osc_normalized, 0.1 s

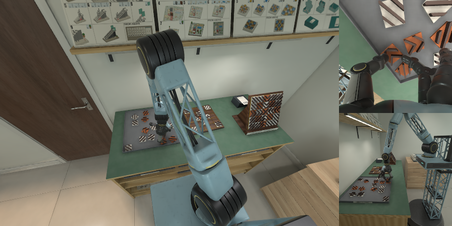R 554 102 53, 0 0 -100, 82 -57 0, 33, tips 0 -30 176, 30 114 165, 0 26 178, -30 114 165. Base. Head -14 47. Camera 18 184 920, 66 -17 -73, -24 -97 0

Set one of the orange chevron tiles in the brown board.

[0.024, -0.039, 0.059, 0.001, 0.000, 0.028, 0.76, 0.000, 0.000, 0.000, 0.000, -0.016, 0.005, 0.000, 0.000, 0.000, 0.000, -0.016, 0.005, 0.000, 0.000, 0.000, 0.000, 0.000]
